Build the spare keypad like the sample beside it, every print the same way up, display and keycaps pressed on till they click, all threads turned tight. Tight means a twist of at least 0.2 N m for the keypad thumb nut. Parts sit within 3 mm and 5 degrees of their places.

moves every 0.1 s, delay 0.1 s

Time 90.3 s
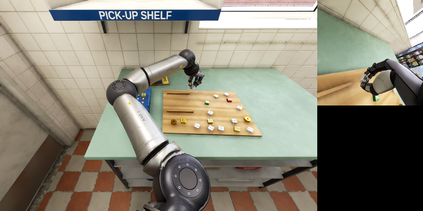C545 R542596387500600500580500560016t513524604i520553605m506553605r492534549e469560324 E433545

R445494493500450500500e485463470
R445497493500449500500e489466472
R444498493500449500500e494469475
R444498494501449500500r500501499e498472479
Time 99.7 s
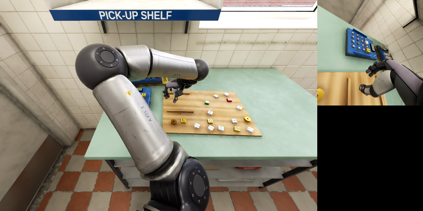C545 R515595357501600498436502577031t512518604i520561605m505562605r492534555e471529304 E433545

R583499461501536500500e535496522
R583499461501536500500e539497524
R583500461501536500500e544499525
R583500461500536500500e549502524
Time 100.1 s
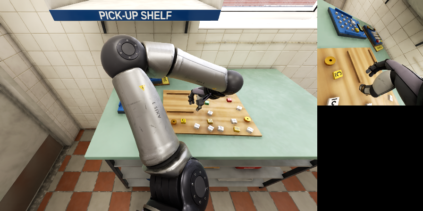C545 R540595346500600499469501595031t512518604i520561605m505562605r492534555e481527310 E433545

R583500461500536499500e553504523
R582501462500535499500e555507521
R575504465500532499500e553509519
R566508469500528499500e549511516
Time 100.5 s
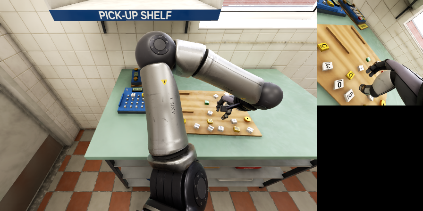C545 R566595335499600500506500600031t512518604i520561605m505562605r492534555e496527318 E433545

R547514477500521499500
R530517485500513499500
R514514493
R506508497
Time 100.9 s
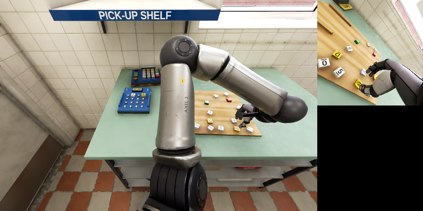C545 R580599328499600500528500596031t512518604i520561605m505562605r492534555e509530322 E433545

hold
hold
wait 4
R498499500
hold
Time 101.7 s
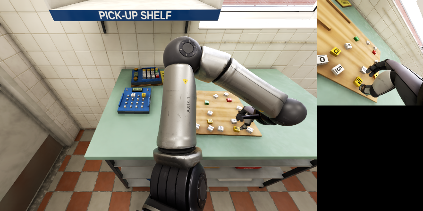C545 R582601328500600500529500596031t512518604i520561605m505562605r492534555e511531322 E433545

hold
hold
hold
R499508499
R499516499e504511508
